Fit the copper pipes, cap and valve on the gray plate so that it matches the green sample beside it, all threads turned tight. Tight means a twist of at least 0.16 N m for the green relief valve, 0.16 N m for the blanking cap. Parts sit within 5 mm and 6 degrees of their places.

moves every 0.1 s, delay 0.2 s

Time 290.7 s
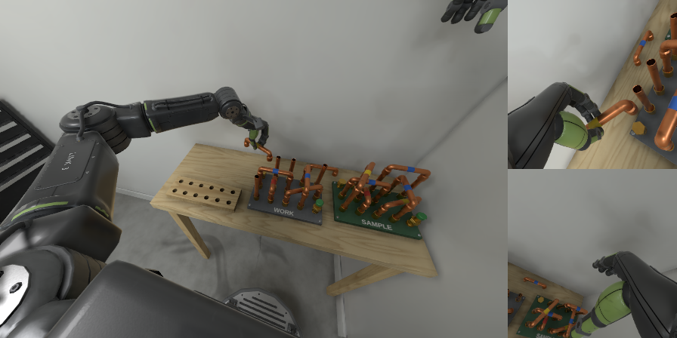C548 R584509339500600500534500594096t515488623i521606624m504606625r487607622l472604602e600506260 L503604374499600500426499433011t516467625i524441625m506442626r490458556l478458551e417553322

L503485487500519500500
L503486488500519500500
L504486488500519500500
L504487487500519501500e506497502
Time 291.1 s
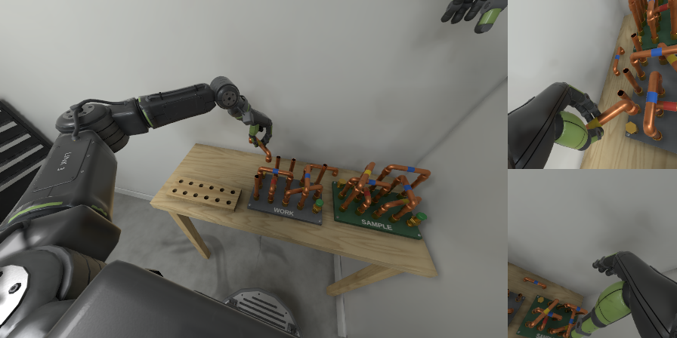C548 R584509339500600500534500594096t515488623i521606624m504606625r487607622l472604602e600506260 L505597368500600500408500460011t516467625i524441625m506442626r490458556l478458551e417552322

L504488487500519501500e508495503
L504488487499519500500
L504489488500518500500
L504490488500518500500
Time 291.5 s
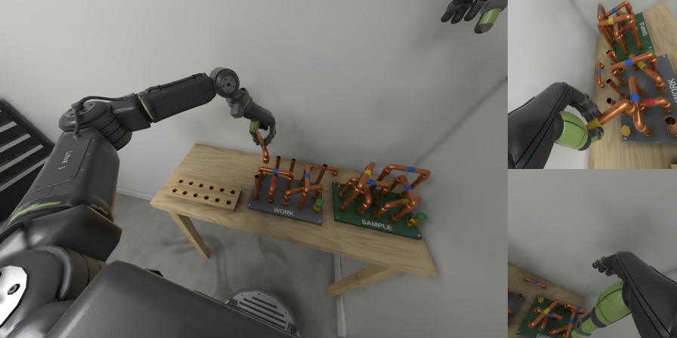C548 R584509339500600500534500594096t515488623i521606624m504606625r487607622l472604602e600506260 L507592364499600500401499484011t516467625i524441625m506442626r490458556l478458551e419551323

L504491487500519500500
L504492488500519500500
L504494488500519501500
L504496488500518501500
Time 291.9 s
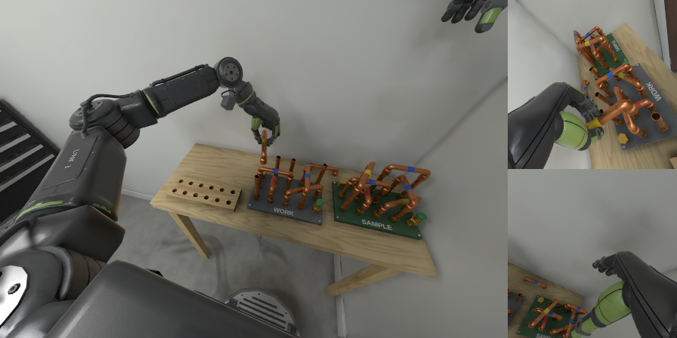C548 R584508339500600500534500594096t515488623i521606624m504606625r487607622l472604602e600506260 L509588358500600500401500517011t516467625i524441625m506442626r490458556l478458551e424551325

L504497487500518500500
L503500487500519500500
L503504488500518500500e515502504
L504511489500517500500e514503504
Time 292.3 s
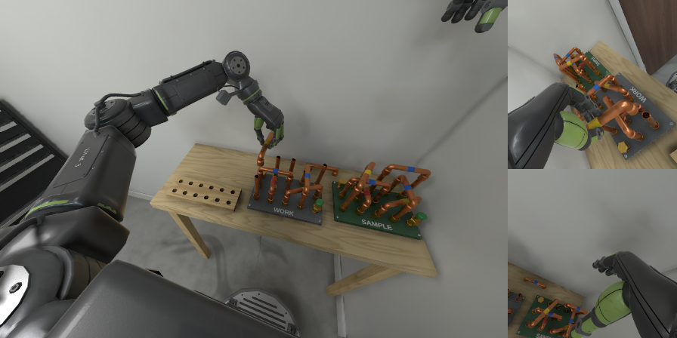C548 R584508339500600500534500594096t515488623i521606624m504606625r487607622l472604602e600506260 L510586353500600500410500544011t516467625i524441625m506442626r490458556l478458551e430552326

L503517490500514500500
L501520493500509501500
L500517497500504500500
L500509498
